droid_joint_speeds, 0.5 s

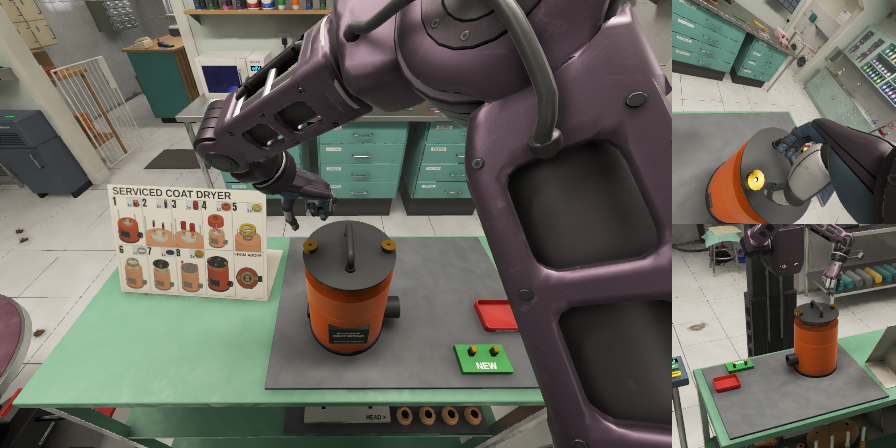R joints 135 -6 -132 87 115 -81 129, 496 12 347, 0 0 -100, 51 -86 0, 40, tips 12 13 104, 20 65 105, 5 66 105, -8 34 56, -17 33 50. Torso joints 744. Base. Camera 135 -8 653, 75 -6 -66, -8 -100 0

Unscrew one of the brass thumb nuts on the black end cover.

[-0.22, -0.18, -0.17, -0.12, 0.16, 0.01, 0.41, 0.51, 0.000, 0.000, 0.000, 0.000, 0.000, 0.000, 0.000, 0.000, 0.000, 0.000, 0.000, 0.000, 0.000, 0.000, 0.000, 0.000, 0.000, 0.000, 0.000]
